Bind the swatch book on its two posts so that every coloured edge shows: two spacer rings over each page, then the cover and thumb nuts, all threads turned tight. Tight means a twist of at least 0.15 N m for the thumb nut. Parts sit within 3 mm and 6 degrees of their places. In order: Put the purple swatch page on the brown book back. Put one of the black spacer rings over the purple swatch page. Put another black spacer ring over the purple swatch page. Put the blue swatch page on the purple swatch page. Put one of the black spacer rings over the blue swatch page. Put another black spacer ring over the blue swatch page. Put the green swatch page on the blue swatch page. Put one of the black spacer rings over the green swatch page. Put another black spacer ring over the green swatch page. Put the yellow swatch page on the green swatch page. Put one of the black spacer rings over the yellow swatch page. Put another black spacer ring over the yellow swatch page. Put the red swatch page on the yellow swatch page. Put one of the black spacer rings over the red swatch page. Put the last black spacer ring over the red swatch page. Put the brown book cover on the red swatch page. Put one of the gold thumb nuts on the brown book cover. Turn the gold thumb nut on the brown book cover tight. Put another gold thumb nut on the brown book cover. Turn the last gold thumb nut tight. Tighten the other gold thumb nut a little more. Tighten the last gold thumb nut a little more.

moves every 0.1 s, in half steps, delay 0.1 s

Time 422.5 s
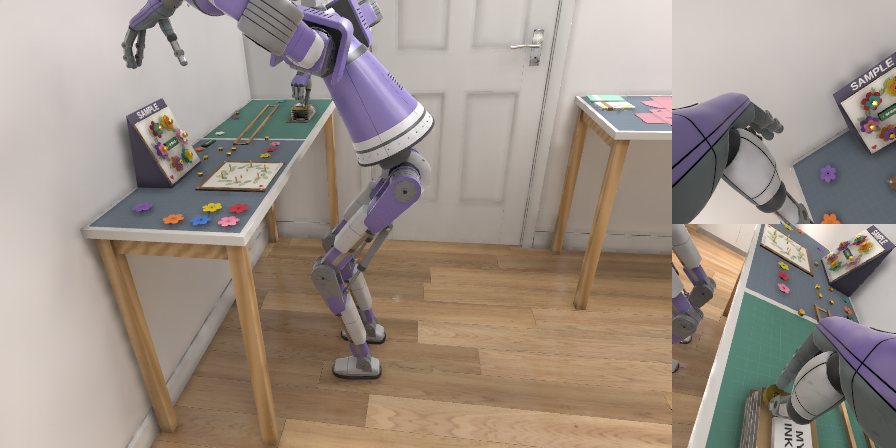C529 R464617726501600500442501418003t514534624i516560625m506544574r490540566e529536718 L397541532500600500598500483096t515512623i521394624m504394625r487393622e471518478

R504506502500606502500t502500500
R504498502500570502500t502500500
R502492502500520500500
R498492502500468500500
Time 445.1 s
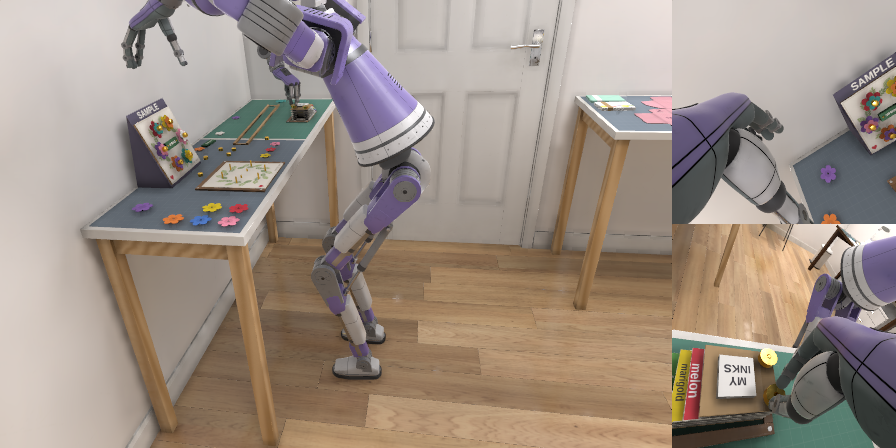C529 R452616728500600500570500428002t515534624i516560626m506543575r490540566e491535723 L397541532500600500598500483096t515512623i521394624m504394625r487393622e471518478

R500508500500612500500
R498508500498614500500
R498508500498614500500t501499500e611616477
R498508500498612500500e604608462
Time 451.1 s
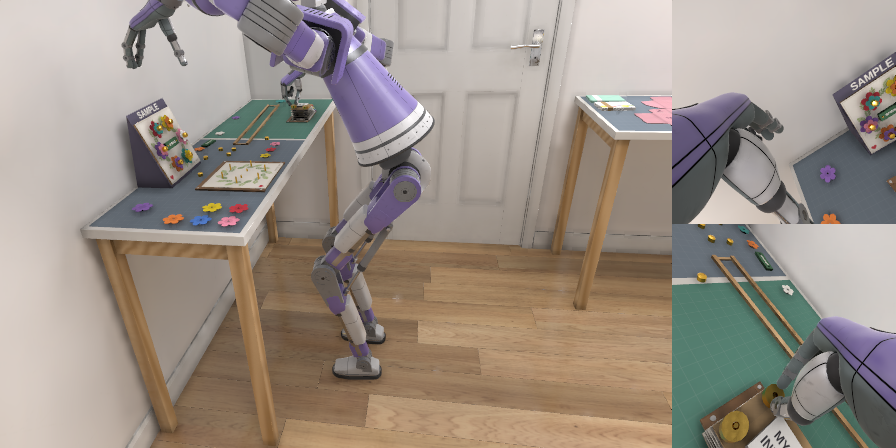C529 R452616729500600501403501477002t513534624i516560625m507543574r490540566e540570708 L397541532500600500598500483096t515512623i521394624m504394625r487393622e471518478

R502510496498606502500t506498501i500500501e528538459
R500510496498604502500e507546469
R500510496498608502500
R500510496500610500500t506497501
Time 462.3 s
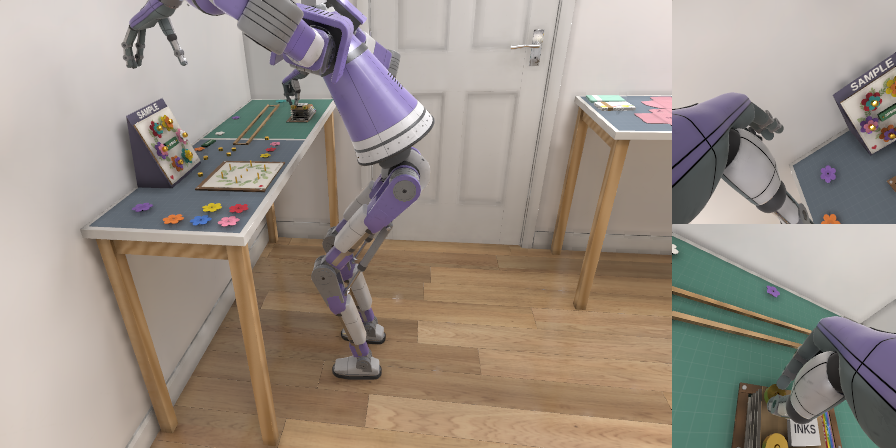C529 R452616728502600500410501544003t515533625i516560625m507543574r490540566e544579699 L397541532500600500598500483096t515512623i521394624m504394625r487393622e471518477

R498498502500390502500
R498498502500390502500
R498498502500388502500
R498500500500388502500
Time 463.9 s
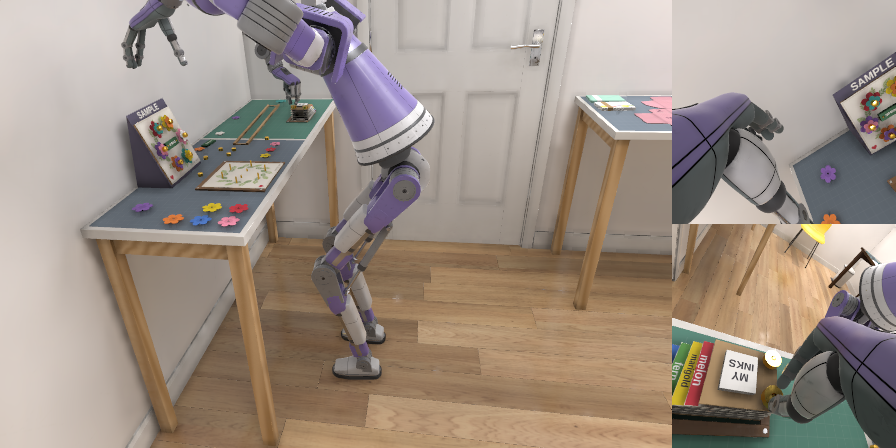C529 R452615728500600500586500448003t515534625i516560625m507543574r490540566e490533722 L397541532500600500598500483096t515512623i521394624m504394625r487393622e471518477

hold
R500502500
R498508500
R500514500500508500500
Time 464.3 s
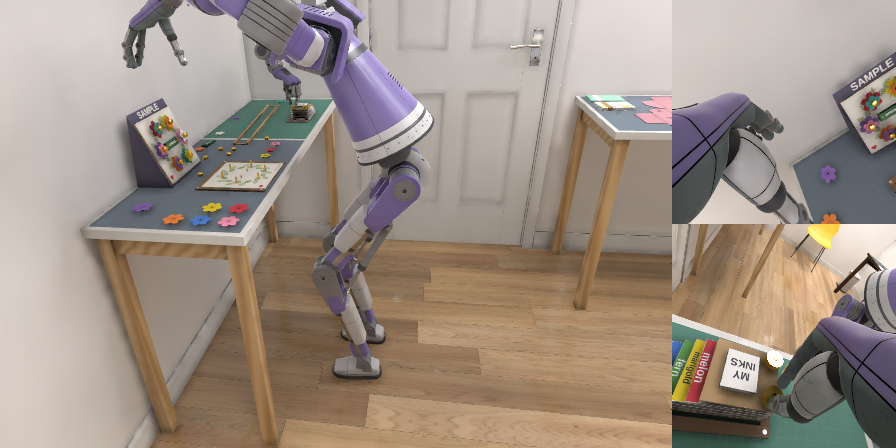C529 R452615728499600500588500452003t515534625i516560625m507543574r490540566e490533722 L397541532500600500598500483096t515512623i521394624m504394625r487393622e471518477

R500512500500546500500
R500508500500586500500
R500508500500608500500
R500508502500612500500t501500499
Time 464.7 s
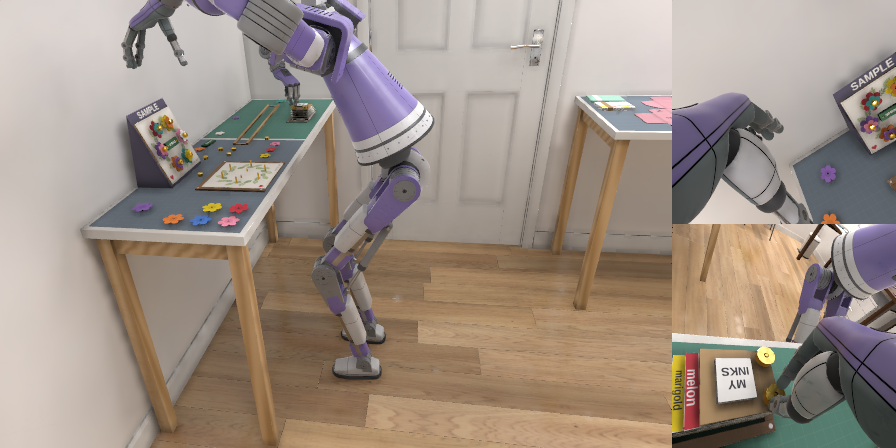C529 R452617728500600500562500422002t514534625i516559625m507543574r490540566e492535723 L397541532500600500598500483096t515512623i521394624m504394625r487393622e471518477

R500508500500614500500
R498508500498614500500
R498508500498612502500i499501501e614614471
R500508500500612500500t501500500i499502501e609600457
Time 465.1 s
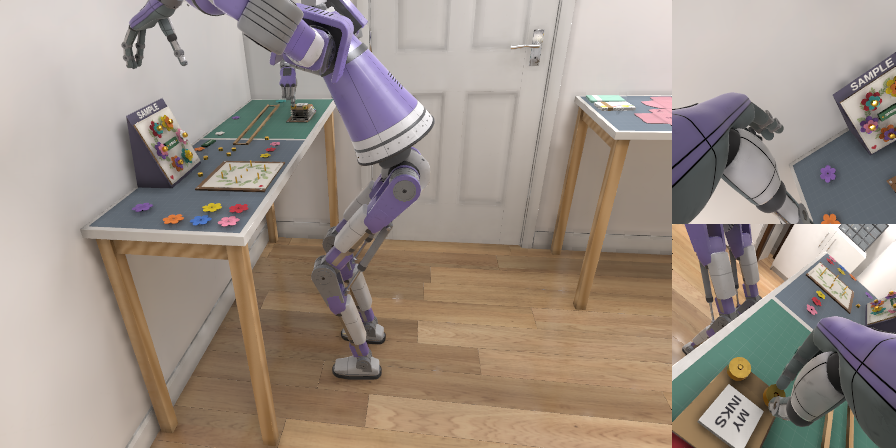C529 R451617728500600500488500401003t515533624i516559625m507543574r490540566e511549723 L397541532500600500598500483096t515512623i521394624m504394625r487393622e471518477

R502508500500614500500i499503501e602584448
R502508502500612500500e592562445
R502508502500612500500i499504501e584544444
R502508500500610500500t502501501
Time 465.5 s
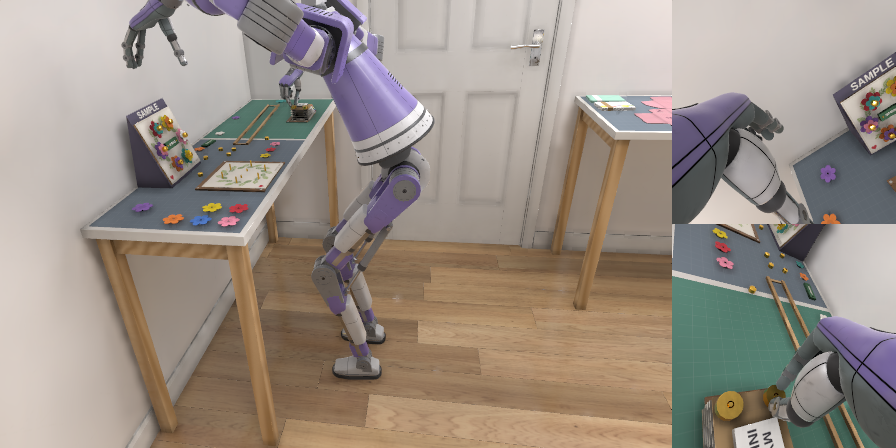C529 R451617728500600501420501439003t514533624i516559625m507543574r490540566e532566713 L397541532500600500598500483096t515512623i521394624m504394625r487393622e471518477

R502508500500612502500t502501501
R502508500498606502500e545532452
R502508498498608500500t502501500i499504500e525554452
R500510498500610500500t502500500i499503500e504560462
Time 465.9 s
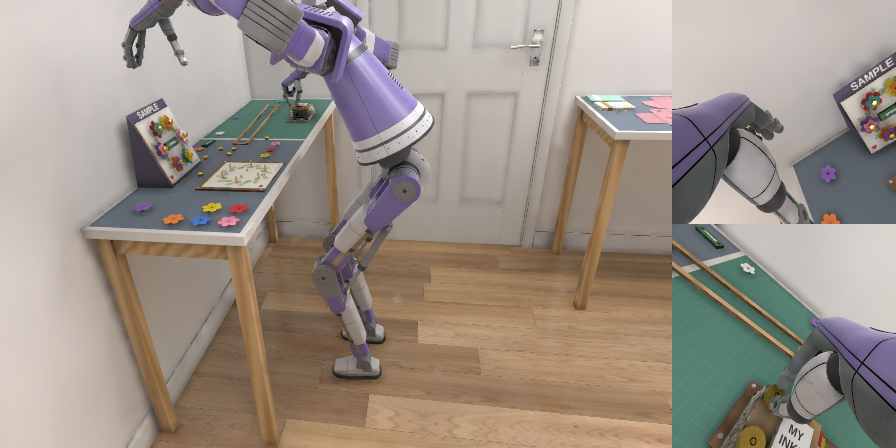C529 R452617729501600501401500514002t514534624i515560626m507543574r490540566e545571703 L397541532500600500598500483096t515512623i521394624m504394625r487393622e471518477

R500510498500610500500e484556476
R500508498500614500500
R498508500500614500500t503499501
R498508500500606500500t503498501
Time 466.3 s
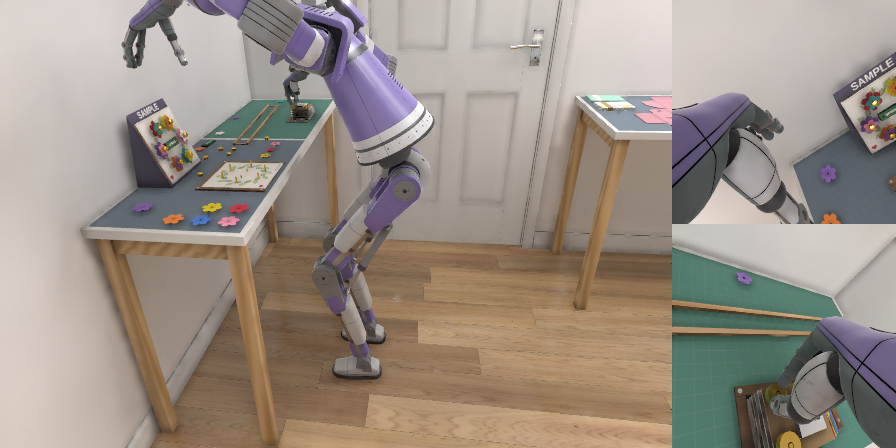C529 R452617729501600500440500580002t514535624i515562625m507543574r490540566e542583699 L397541532500600500598500483096t515512623i521394624m504394625r487393622e471518477

R500498498500574500500i500500501
R500490498500526500500t504498500
R500492500500468500500t503498500
R500496500500420500500t499500500i500499500
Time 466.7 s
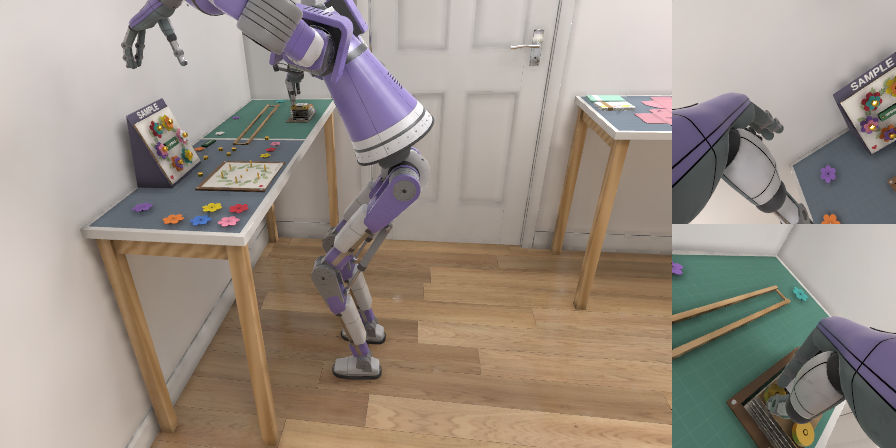C529 R452616728500600500474500597004t517533625i515562626m507543574r490540566e531588702 L397541532500600500598500483096t515512623i521394624m504394625r487393622e471518477

R502498500500396500500i500498499
R500498502500394502500t498501500
R500498502500392502500
R500498502500390502500
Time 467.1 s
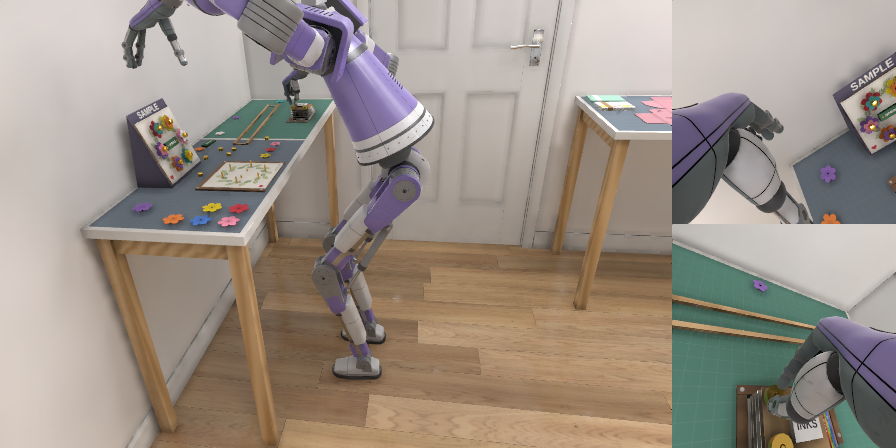C529 R452616728502600500423501563003t516533625i516560626m507543574r490540566e543582699 L397541532500600500598500483096t515512623i521394624m504394625r487393622e471518477

R498498502500390504500
R498498502500392504500
R498500502500390502500
R498500500500392500500
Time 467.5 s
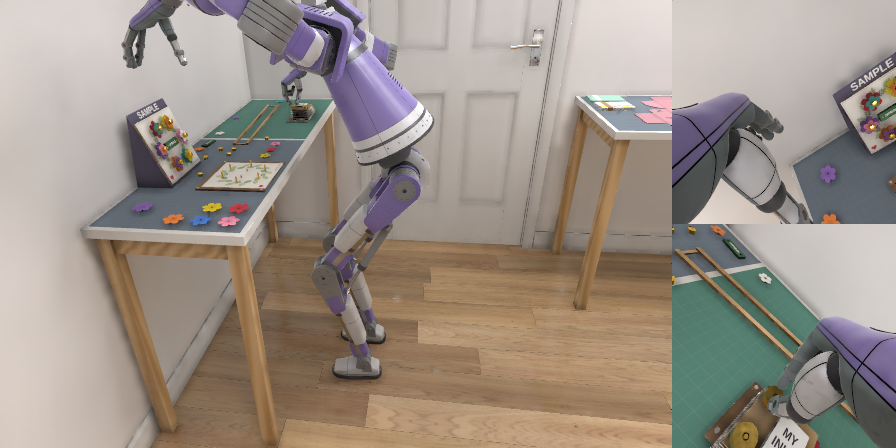C529 R452615728500600501401500489003t515533625i516560625m507543574r490540566e543572704 L397541532500600500598500483096t515512623i521394624m504394625r487393622e471518477

R498500498500392502500
R498498498500392502500
R500498498500390500500
R500500500500390500500
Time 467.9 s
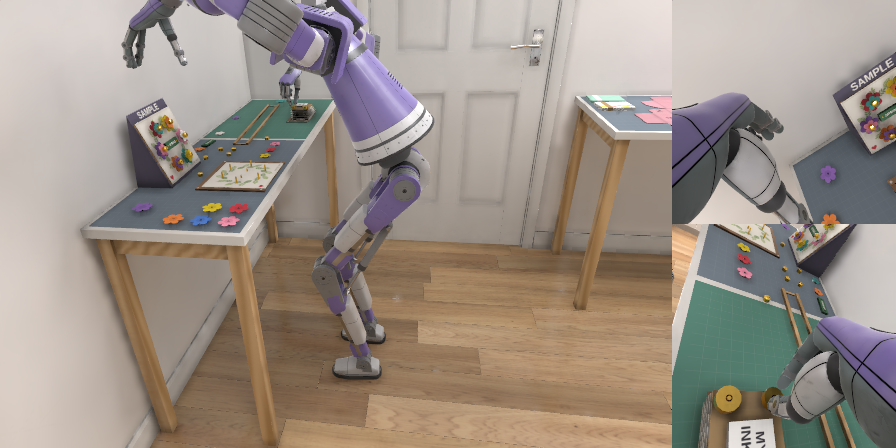C529 R451615728499600500438500422003t515533625i516560625m507543574r490540566e528566715 L397541532500600500598500483096t515512623i521394624m504394625r487393622e471518477

R500500500500390500500
R502498502502390500500e388374529
R502498502502390500500e388386513 Le500500500
R502502500500392500500
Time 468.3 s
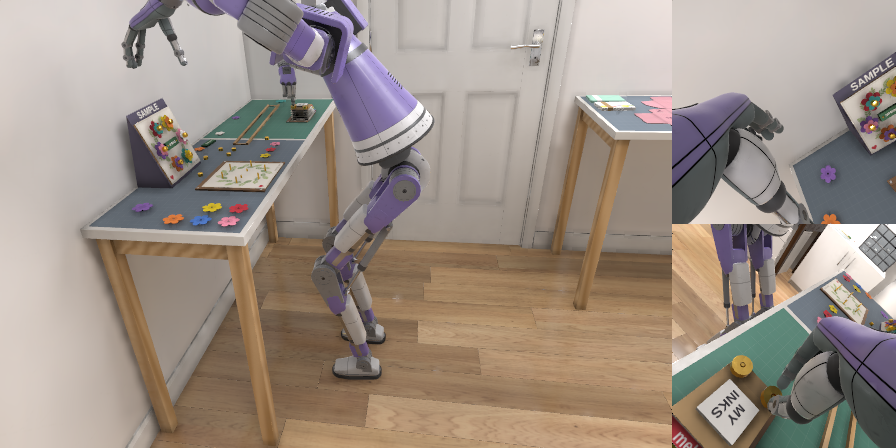C529 R452615728499600500512500401003t515533625i516560625m507543574r490540566e508545723 L397541532500600500598500483096t515512623i521394624m504394625r487393622e471518477

R500502498498390500500
R500500500500396500500
R500500498500430500500
R500500500500472500500
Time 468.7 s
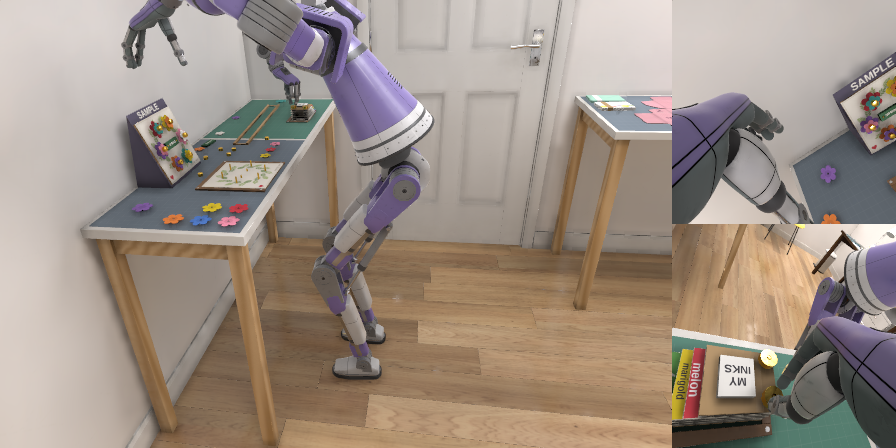C529 R452615728500600500582500443003t515533625i516560625m507543574r490540566e491534723 L397541532500600500598500483096t515512623i521394624m504394625r487393622e471518477

R500500500500494500500
hold
hold
R500508500
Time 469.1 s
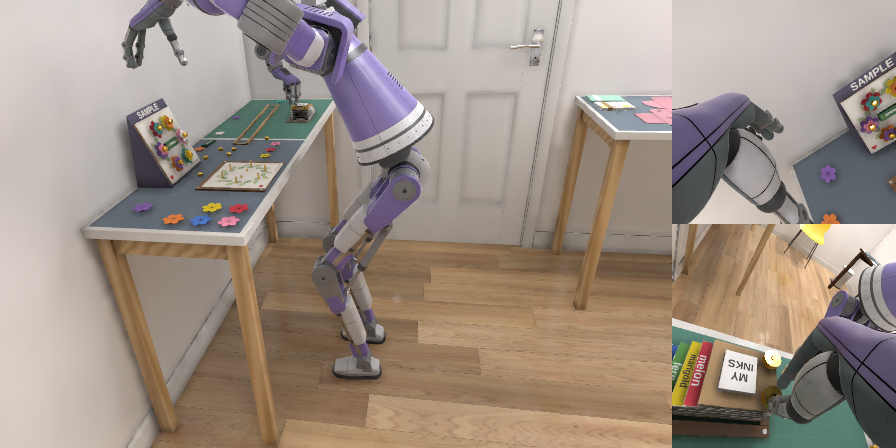C529 R452615728500600499586500448003t515533625i516560625m507543574r490540566e489533722 L397541532500600500598500483096t515512623i521394624m504394625r487393622e471518477

R500516500500506500500
R500514502500540500500
R500508502500582500500
R500508502500606500500t500499500
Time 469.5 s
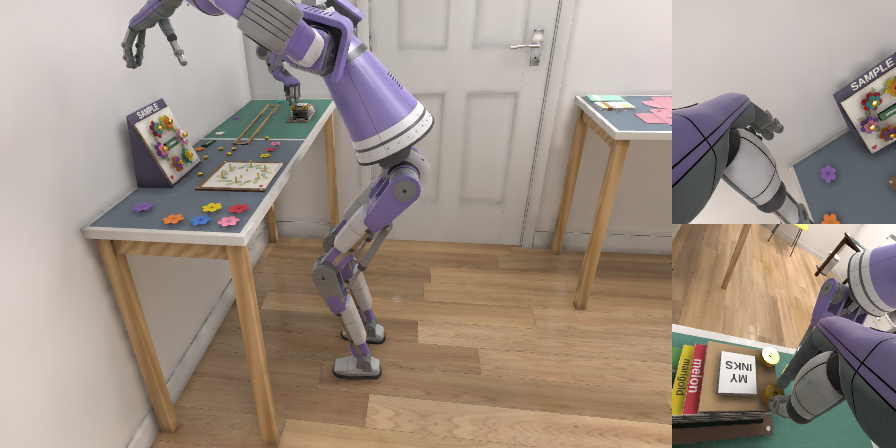C529 R452617728500600500575500433002t515534624i516560625m507543574r490540566e489534722 L397541532500600500598500483096t515512623i521394624m504394625r487393622e471518477

R500508502500612500500
R500508500500612500500
R500508500500614500500
R500508500498612502500e618620468
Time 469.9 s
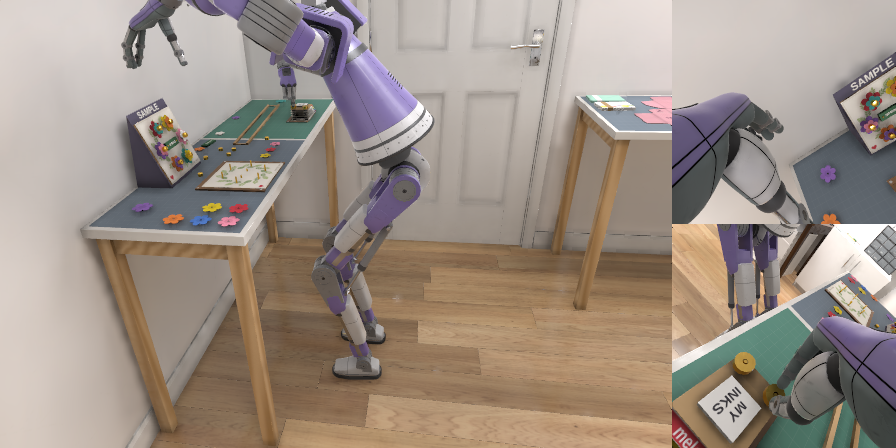C529 R451617728500600500515500401002t515534624i516560625m507543574r490540566e505543724 L397541532500600500598500483096t515512623i521394624m504394625r487393622e471518477

R500508500498612500500t501499500e607602455
R502508500498614500500i500501500e600580448
R504508500500612500500e592560445
R506508501500614500500t503499501e588542443
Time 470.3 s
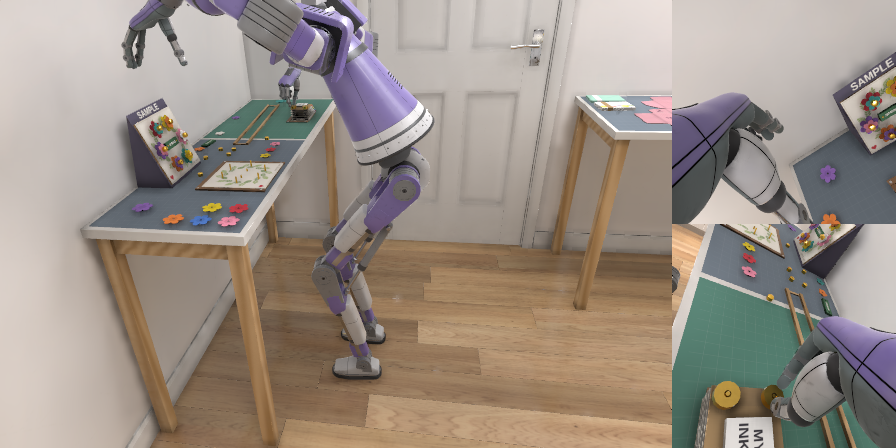C529 R451617728499600501432500427003t512534624i516560625m507543574r490540566e527564716 L397541532500600500598500483096t515512623i521394624m504394625r487393622e471518477

R504508500498612500500t504499501e576530445
R504508498498612500500t505498502i500499500e566522448
R502508496498606502500t506497502e544540448
R502508496498608502500e523556450
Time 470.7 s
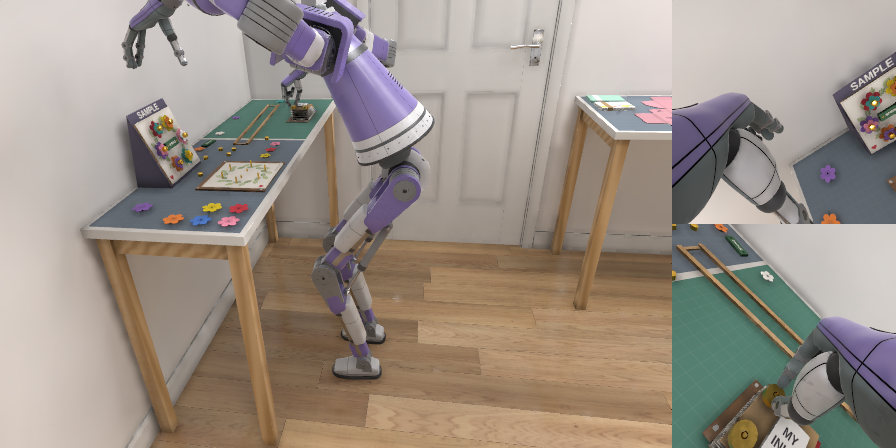C529 R451617729501600501401501487002t512535624i516561626m507543574r490540566e542570706 L397541532500600500598500483096t515512623i521394624m504394625r487393622e471518477

R500510496498612500500t507497501e502562462
R500510496500610500500t507496501
R500510496500614500500
R498510496500612500500e442540514
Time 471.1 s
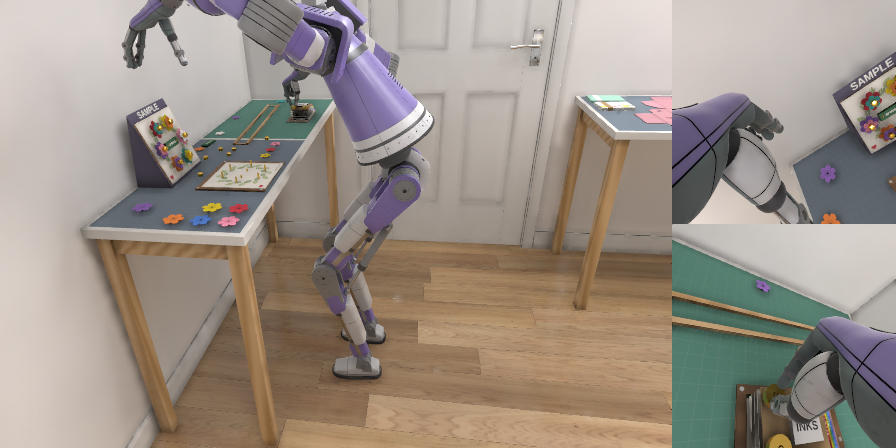C529 R452617729501600501421501561002t514535624i515561626m507543574r490540566e543581699 L397541532500600500598500483096t515512623i521394624m504394625r487393622e471518477

R498510498500610500500t506496501e424526530
R498502498500576500500t506496501i500499500e443512526
R498492498500532500500
R498492500500472500500
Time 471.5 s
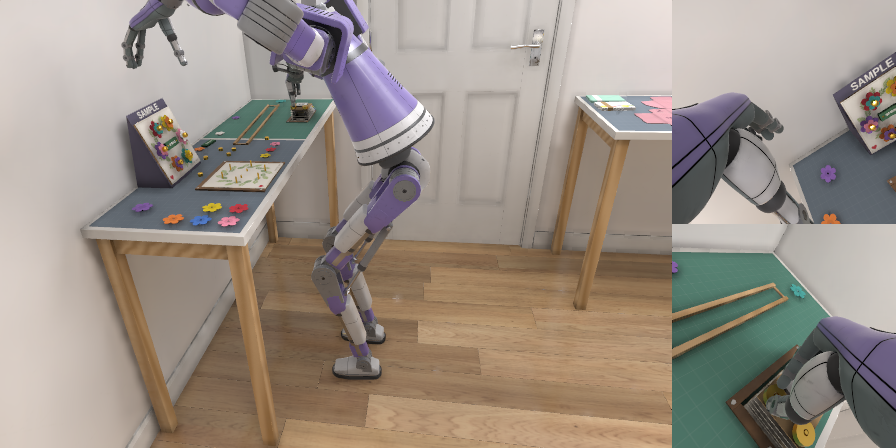C529 R452616729501600500481500598005t519532625i515560626m507543574r490540566e531586703 L397541532500600500598500483096t515512623i521394624m504394625r487393622e471518477

R500496500500424500500t497501500e559492472
R502498500500396502500t495502499
R502498500500390502500t495503499i500501500
R500498502502388502500
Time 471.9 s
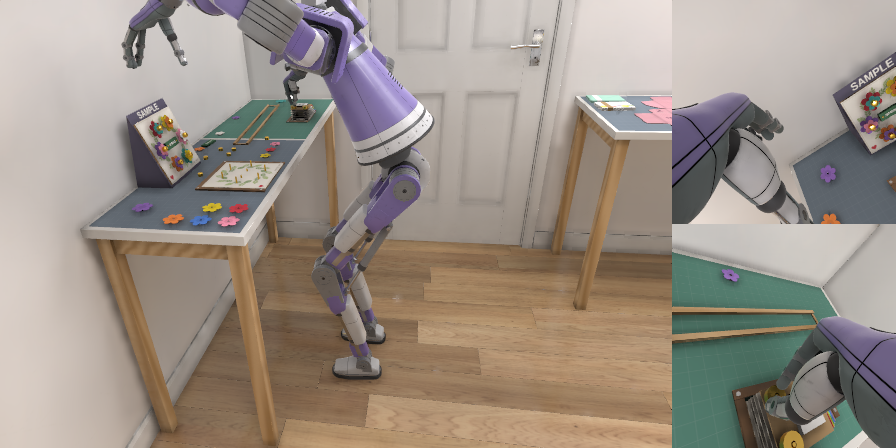C529 R452616728501600500433501575004t517532625i516559626m507543574r490540566e539584700 L397541532500600500598500483096t515512623i521394624m504394625r487393622e471518477

R500498502500388502500
R500498502500388502500e499458526
R498498502500390504500
R498500502500390504500
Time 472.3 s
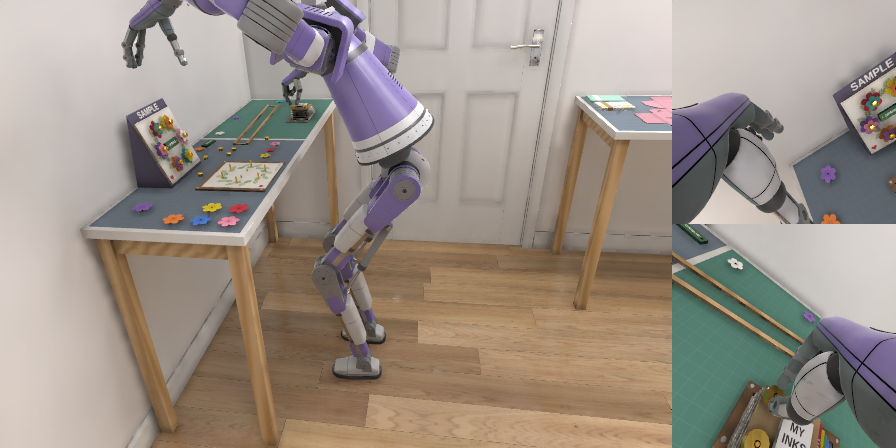C529 R452616728501600501400501504003t515533624i516560626m507543574r490540566e545574702 L397541532500600500598500483096t515512623i521394624m504394625r487393622e471518477

R498500500500388502500
R498500498500388500500
R498498498500388500500
R500500500500390500500
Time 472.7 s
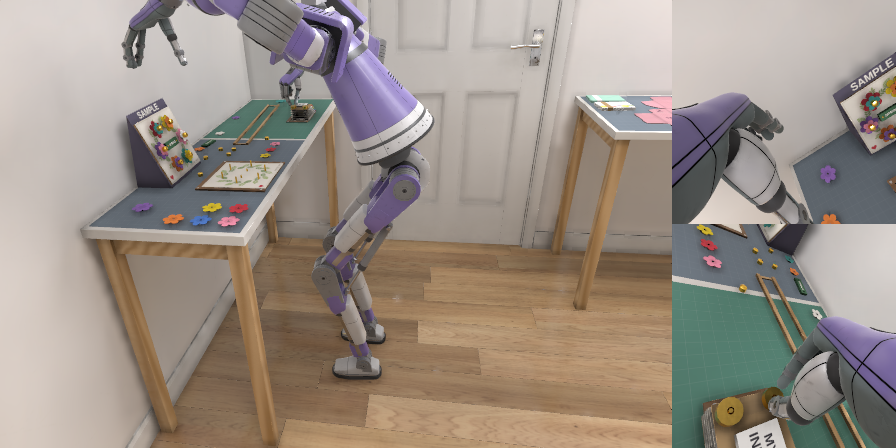C529 R451616728500600501427500431003t515533624i516560626m507543574r490540566e533569712 L397541532500600500598500483096t515512623i521394624m504394625r487393622e471518477

R500500500500388500500
R500500500500388500500
R502498502500388500500e388368533
R502498502502390500500e386378516 Le500500500
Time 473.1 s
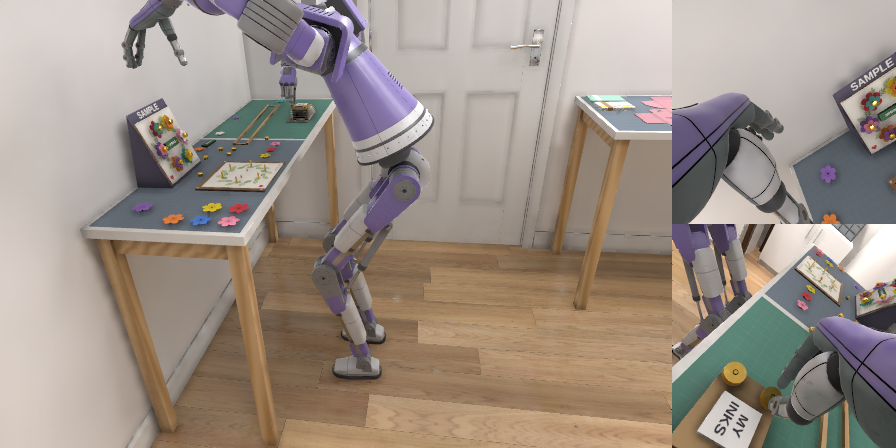C529 R451615728499600500498500400003t515533624i516560626m507543574r490540566e514554722 L397541532500600500598500483096t515512623i521394624m504394625r487393622e471518477

R502500500500390500500
R498502496498388500500
R500500500500392500500
R500500500500426500500
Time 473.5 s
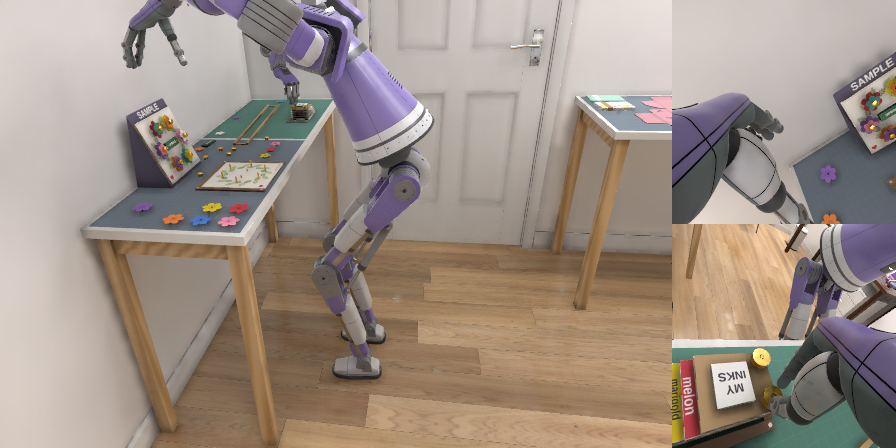C529 R452615728500600499571500429003t515533624i516560626m507543574r490540566e493535723 L397541532500600500598500483096t515512623i521394624m504394625r487393622e471518477

R500500500500468500500
R500500500500494500500
hold
R500500500
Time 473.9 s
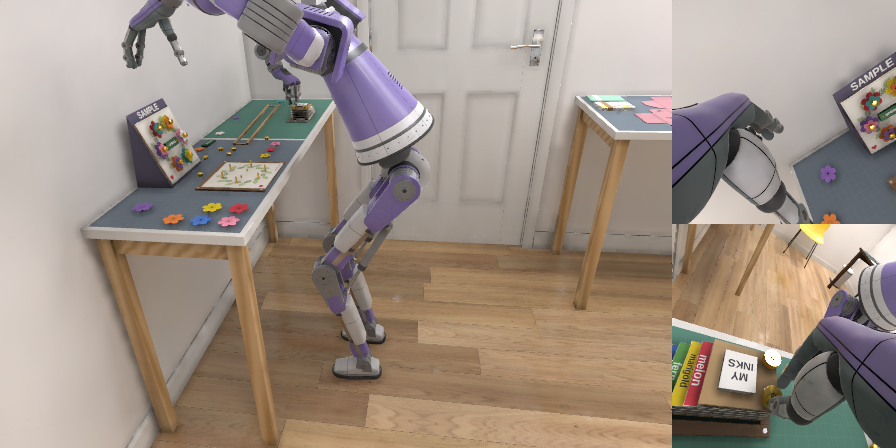C529 R452615728500600499586500448003t515533624i516560626m507543574r490540566e489532722 L397541532500600500598500483096t515512623i521394624m504394625r487393622e471518477

R500508500
R500516500500504500500
R500514500500536500500
R500508500500578500500
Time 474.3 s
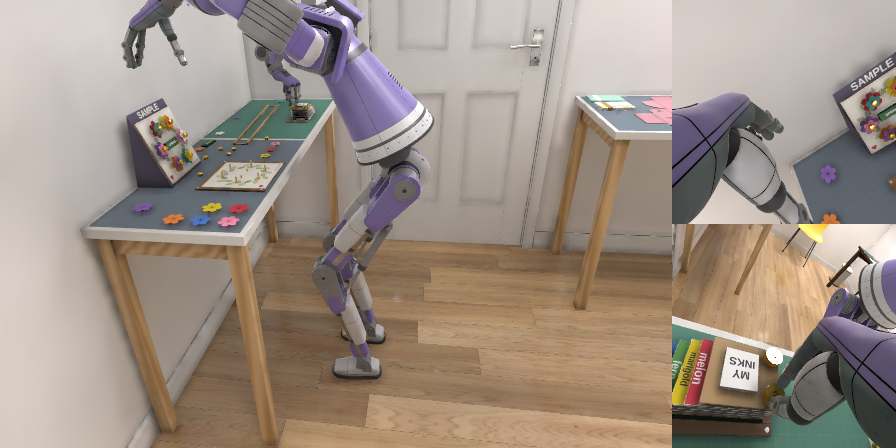C529 R452617728500600500584500445003t515534624i516560625m507543574r490540566e488533722 L397541532500600500598500483096t515512623i521394624m504394625r487393622e471518477

R502508502500604500500
R502508502500612500500
R502508500500614500500t502499501
R500508498498612500500i500499500
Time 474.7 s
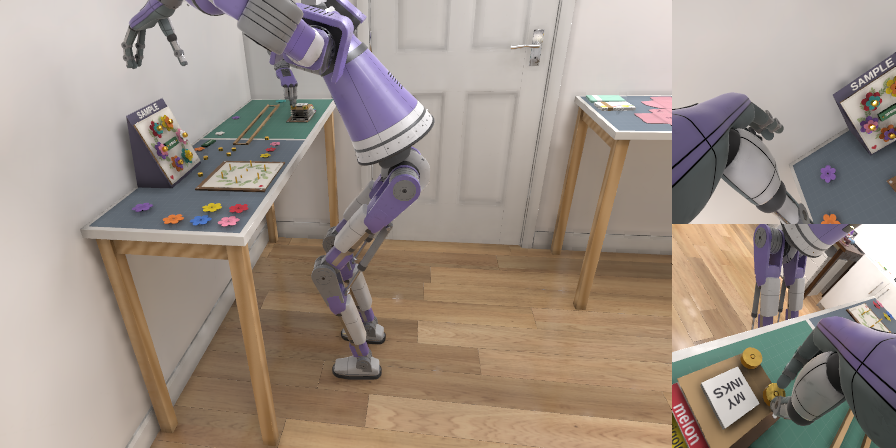C529 R451617728500600500536500407002t513534624i516561626m507543574r490540566e499538724 L397541532500600500598500483096t515512623i521394624m504394625r487393622e471518477

R500508498498614500500t503498501
R502510500498612500500e611606455
R504510500498612500500t504499501
R504510500498612500500
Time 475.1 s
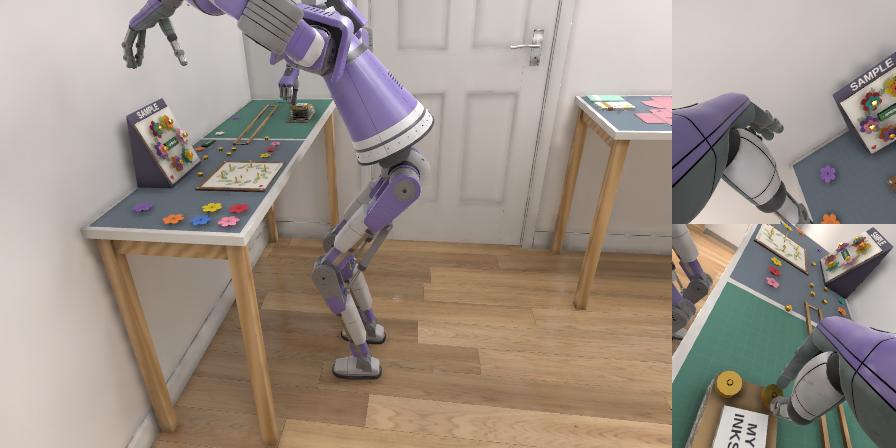C529 R451617728499600501449500414003t513533624i516560626m507543574r490540566e522560719 L397541532500600500598500483096t515512623i521394624m504394625r487393622e471518477

R504510500498612500500t505499501
R504510500498614500500
R504510498498612500500t506499500
R504510496498608500500
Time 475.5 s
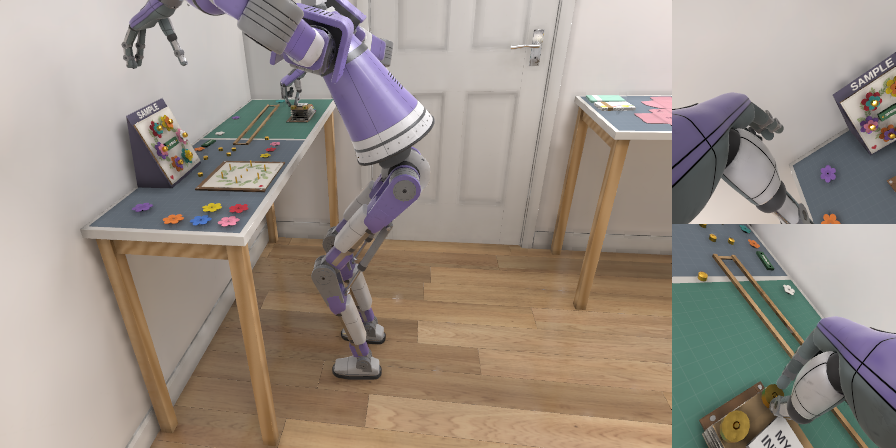C529 R451617729500600501403501477003t513534625i516560626m507543574r490540566e539570708 L397541532500600500598500483096t515512623i521394624m504394625r487393622e471518477

R502510496498606502500e531538457
R500510496500606502500e508554463
R501510494500606500500t506499501
R500510496498608500500
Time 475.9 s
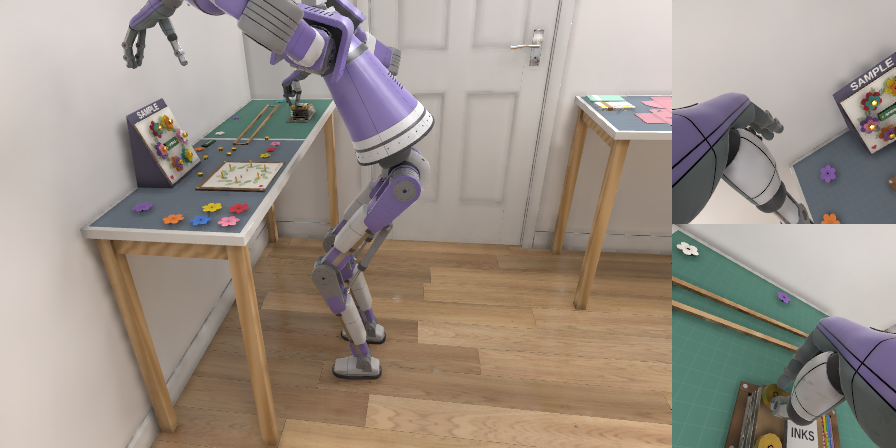C529 R452617729501600501413500550003t514534624i516560626m507543574r490540566e545576700 L397541532500600500598500483096t515512623i521394624m504394625r487393622e471518477

R498510496498612502500t507498501
R498510496500612500500
R498504498502584500500
R498494498500544500500t507498501i500499499
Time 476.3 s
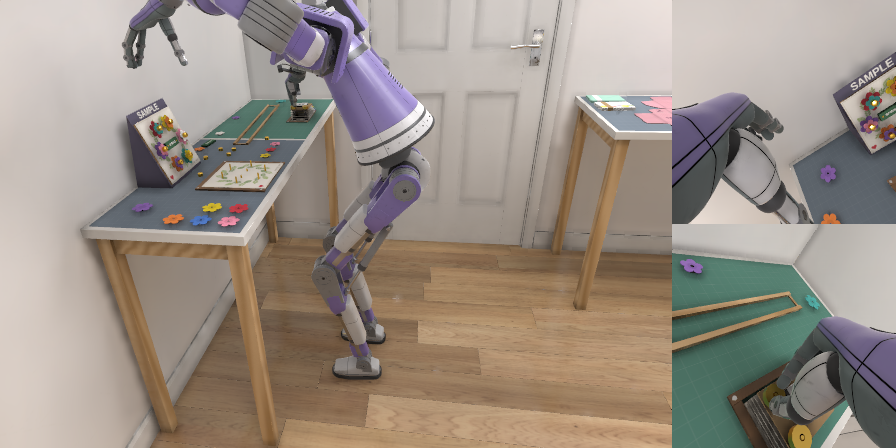C529 R452617729501600500473500596003t516534624i516561626m507543574r490540566e535586701 L397541532500600500598500483096t515512623i521394624m504394625r487393622e471518477

R500490498
Rt498500500
Rt495501500i500501501
hold
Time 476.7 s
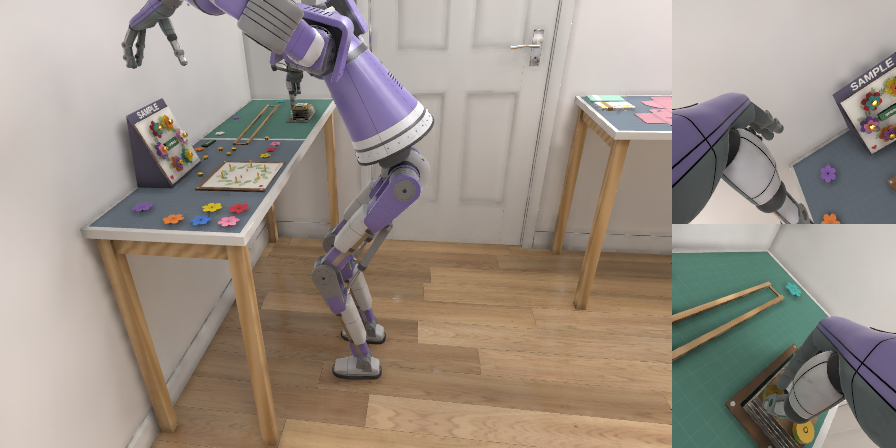C529 R452616729500600500483500599004t519532625i516559625m507543574r490540566e530587703 L397541532500600500598500483096t515512623i521394624m504394625r487393622e471518477

Rt497501499
R500492500
R500480500
R500480500
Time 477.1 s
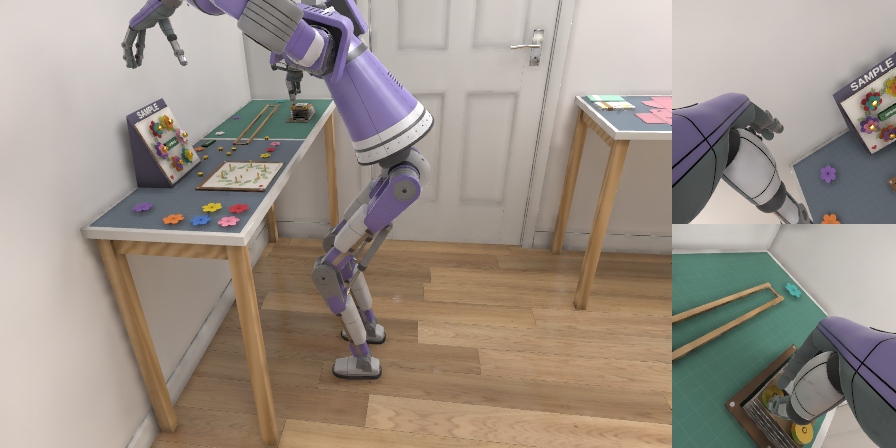C529 R452615729500600500483500599003t516534624i516560626m507543574r490540566e529587703 L397541532500600500598500483096t515512623i521394624m504394625r487393622e471518477

R500490500
hold
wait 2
Rt499494502i500508502m499500506
Rt499480503i501520503m499503522
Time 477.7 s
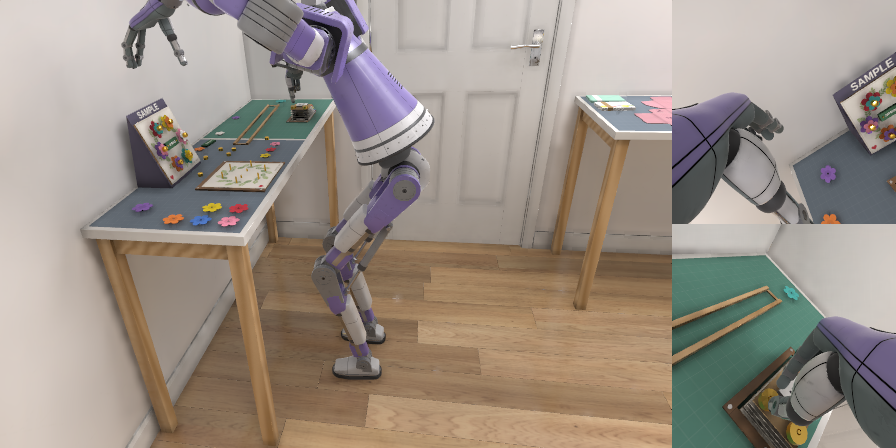C529 R452612729500600500483500599003t515533624i516560626m507543574r490540566e529586704 L397541532500600500598500483096t515512623i521394624m504394625r487393622e471518477

Rt500469502i503534501m498525544
Rt501466498i505532497m500557543
Rt501472496i506524496m500558526
Ri505512497m502539506
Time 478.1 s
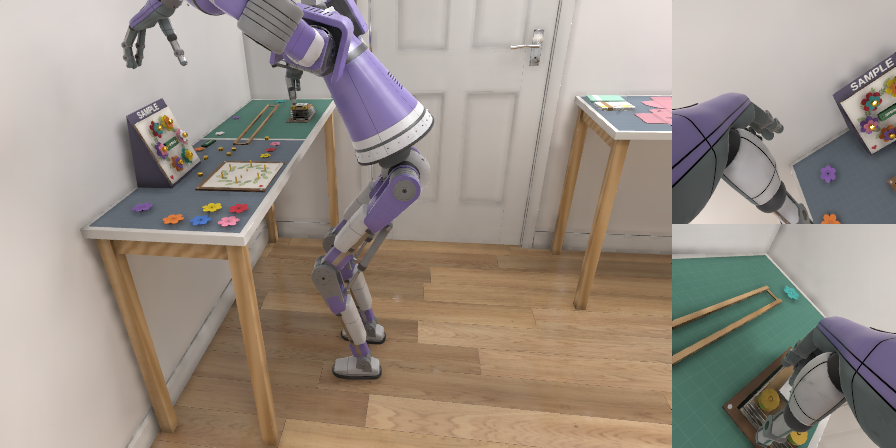C529 R452612729500600500483500599073t515500626i519595627m504581624r490540566e529586704 L397541532500600500598500483096t515512623i521394624m504394625r487393622e471518477

Ri503509498
Rm501504500
hold
R502500498t499503501i501495501m500496500
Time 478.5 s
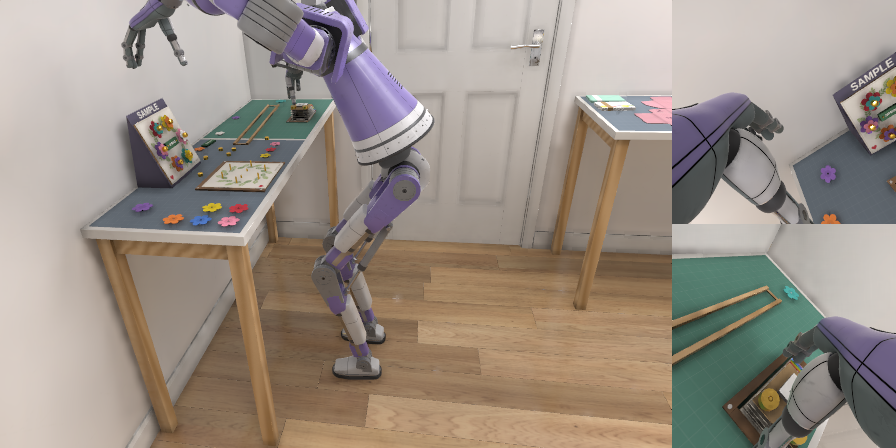C529 R452612729500600500483500599096t516488623i523605625m506606625r490540566e529586704 L397541532500600500598500483096t515512623i521394624m504394625r487393622e471518477

R516500498t499508501i500489501m500490500
R531500495t500511501i500485501m500488500
R541500492t500512500i500488500m500488500
R543500490t500511500i500489500m500488500e541500474
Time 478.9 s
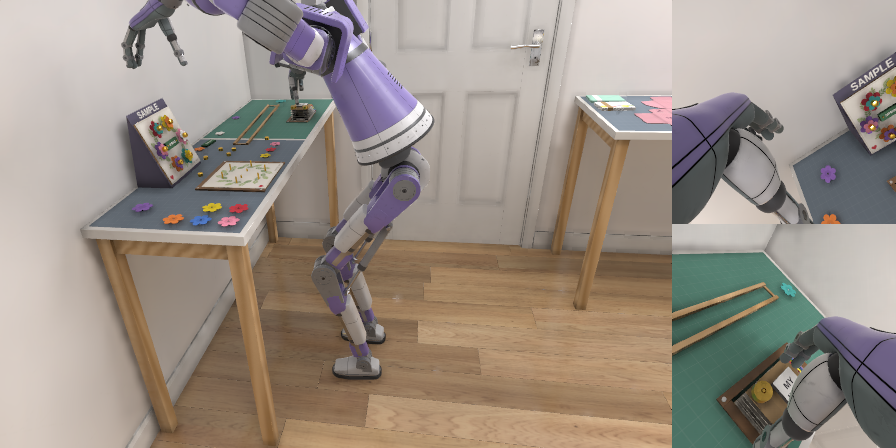C529 R456612728500600500483500599081t515497624i523592626m506595625r490540566e532587702 L397541532500600500598500483096t515512623i521394624m504394625r487393622e471518477

R539500492t500512500i500489500m500488500
R533500495t500514500i500488500m500488500
R518500498t500512500i500488500m500488500
R506500499t500511500i500493500m500488500
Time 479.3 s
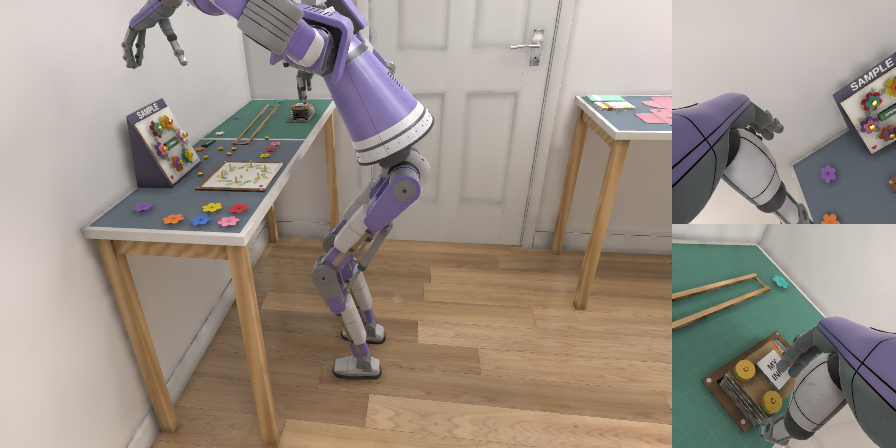C529 R464612726500600500483500599051t515513624i524578626m506580625r490540566e540588696 L397541532500600500598500483096t515512623i521394624m504394625r487393622e471518477

Rt500509500i500495500m500495500
R500500500t500502500i500497500m500495500
Rt500503500
Ri500498500
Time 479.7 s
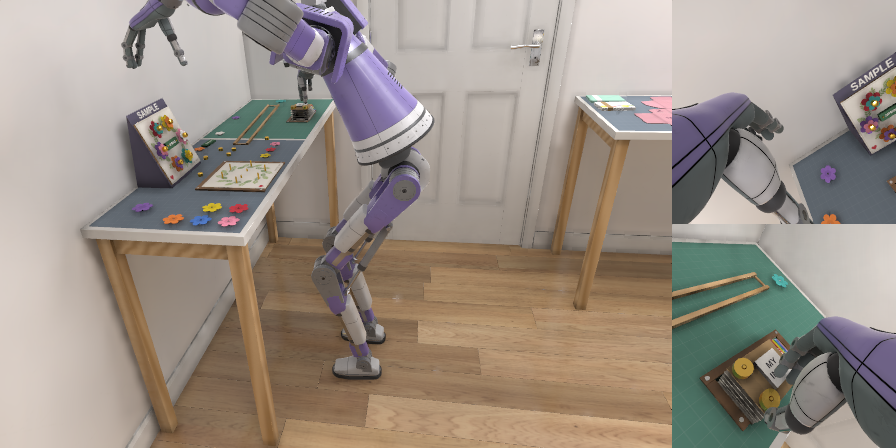C529 R464612726500600500483500599034t515521624i523571626m506571625r490540566e540588696 L397541532500600500598500483096t515512623i521394624m504394625r487393622e471518477

R502500502i500499500
R502502502500490500500t500503499i500498499m500498499
R502502502500450500500t500501500i500501500m500501500
R502500500500410500500i500501500m500501500
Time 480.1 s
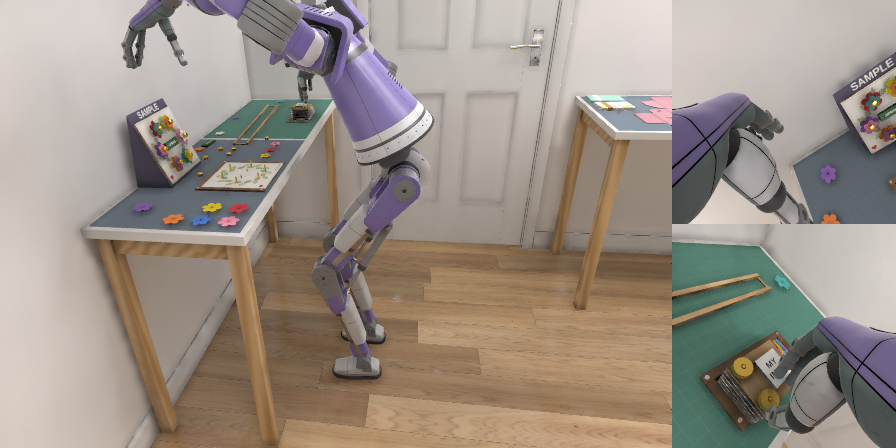C529 R464613727501600500480500598030t515524624i523569625m506569625r490540566e541588695 L397541532500600500598500483096t515512623i521394624m504394625r487393622e471518477

R504500500500390502500
R504498500500388502500
R502498502502386502500
R500498504502386504500
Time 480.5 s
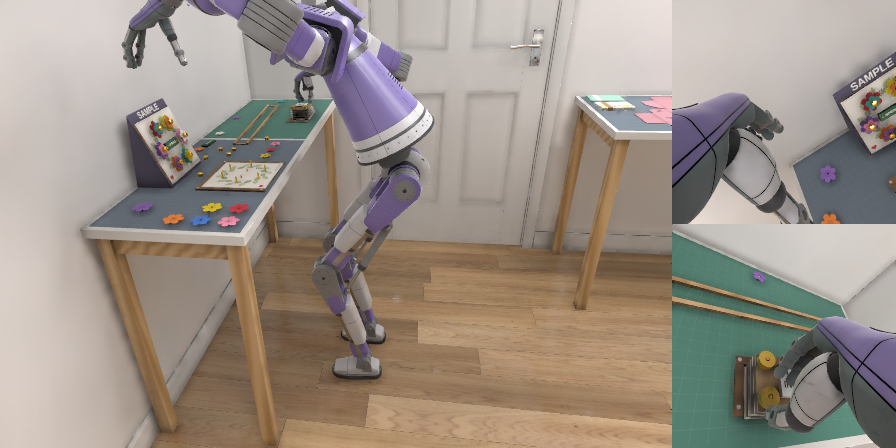C529 R465613726502600500415501552031t515524624i523570625m506570625r490540566e554579690 L397541532500600500598500483096t515512623i521394624m504394625r487393622e471518477

R500498504500388504500e486466539
R500498504500386502500
R498500502500388502500
R498500500500386500500
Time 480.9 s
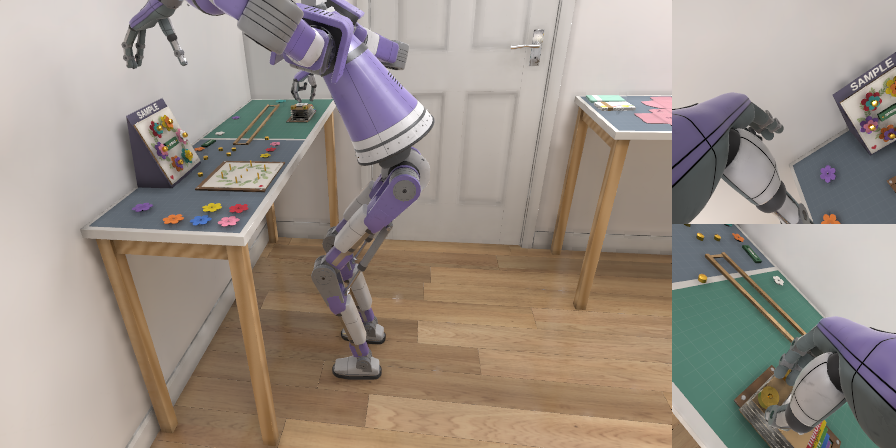C529 R465613727500600501403500474031t515524624i523570625m506570625r490540566e552571697 L397541532500600500598500483096t515512623i521394624m504394625r487393622e471518477

R498500500500386500500
R498502502500398500500
R500512502500438500500
R500522500500476500500
